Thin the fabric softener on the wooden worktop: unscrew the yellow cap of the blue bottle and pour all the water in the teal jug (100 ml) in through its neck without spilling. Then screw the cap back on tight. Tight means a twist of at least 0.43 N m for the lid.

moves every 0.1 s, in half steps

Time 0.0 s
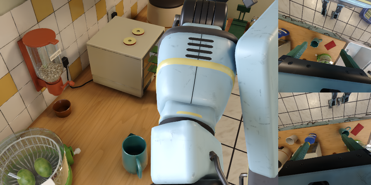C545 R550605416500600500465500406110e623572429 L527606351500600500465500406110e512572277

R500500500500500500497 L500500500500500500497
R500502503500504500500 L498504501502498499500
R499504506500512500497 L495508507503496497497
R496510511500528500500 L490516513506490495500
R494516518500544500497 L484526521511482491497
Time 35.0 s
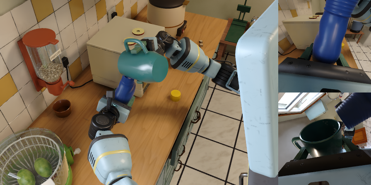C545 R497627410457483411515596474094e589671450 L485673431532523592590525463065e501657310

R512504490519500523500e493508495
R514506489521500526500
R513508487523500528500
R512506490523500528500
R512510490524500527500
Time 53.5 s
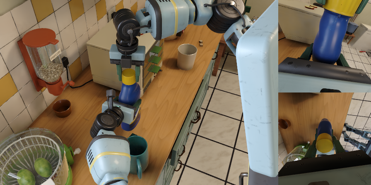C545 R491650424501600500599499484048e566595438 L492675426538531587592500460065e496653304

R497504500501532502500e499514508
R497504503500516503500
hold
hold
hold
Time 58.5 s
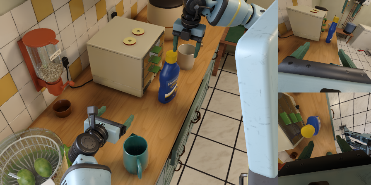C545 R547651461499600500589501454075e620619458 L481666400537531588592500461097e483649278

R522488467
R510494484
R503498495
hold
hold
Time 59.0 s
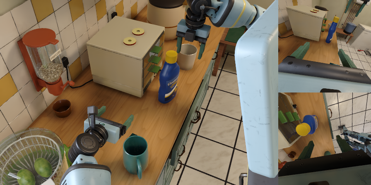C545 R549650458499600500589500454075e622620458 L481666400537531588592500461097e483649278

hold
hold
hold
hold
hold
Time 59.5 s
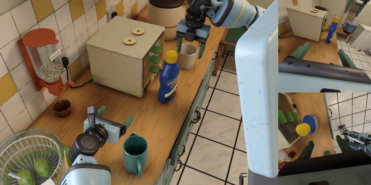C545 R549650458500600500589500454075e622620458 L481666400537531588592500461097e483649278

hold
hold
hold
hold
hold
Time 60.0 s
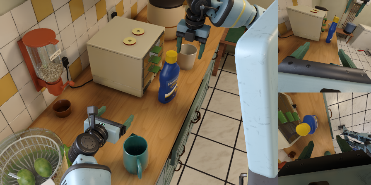C545 R549650458500600500589500454075e622620458 L481666400537531588592500461097e483649278

hold
hold
hold
hold
hold
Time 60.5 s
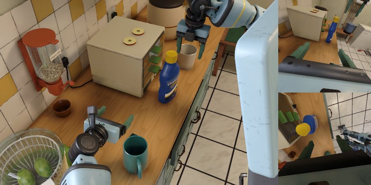C545 R549650458500600500589500454075e622620458 L481666400537531588592500461097e483649278

done
